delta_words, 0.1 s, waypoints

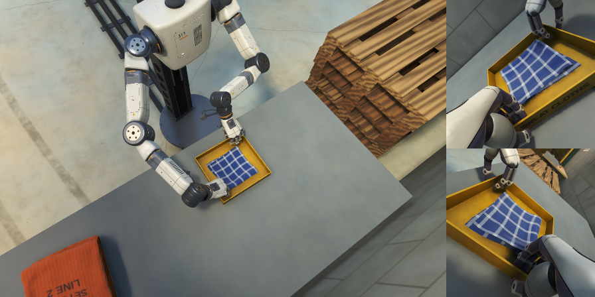R -11 1177 314, 0 100 0, 84 0 54, 18, tips 15 30 124, 21 64 125, 4 62 125, -13 62 122, -28 65 110. L 50 1178 569, 0 100 1, -54 -1 84, 16, tips 15 -32 125, 21 -63 125, 4 -63 125, -12 -61 122, -28 -65 109. Base. Camera 2006, 2 91 40, 100 -2 0

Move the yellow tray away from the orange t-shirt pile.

R up 1 tipaway 0 close 7t500504500i500496500m500495500r500494500l501494500 L close 8t500495500i500505500m500505500r500506500l500505500 B500500500
